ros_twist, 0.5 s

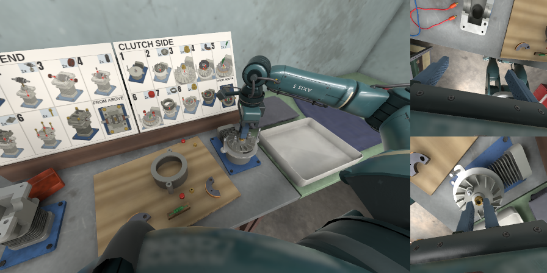R 427 -298 937, 0 0 -100, 91 -40 0, 18. L 299 330 1128, 0 0 -100, 0 -100 0, 110. Base. Camera 105 -30 1309, 66 -27 -70, -37 -93 0

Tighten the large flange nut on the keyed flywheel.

right_twist: {linear: {x: 0.001, y: 0.000, z: 0.012}, angular: {x: 0.01, y: 0.00, z: 2.24}}
right_gripper: {position: 0.018}
left_twist: {linear: {x: 0.000, y: 0.000, z: 0.000}, angular: {x: 0.00, y: 0.00, z: 0.00}}
left_gripper: {position: 0.110}
cmd_vel: {linear: {x: 0.000, y: 0.000}, angular: {z: 0.000}}
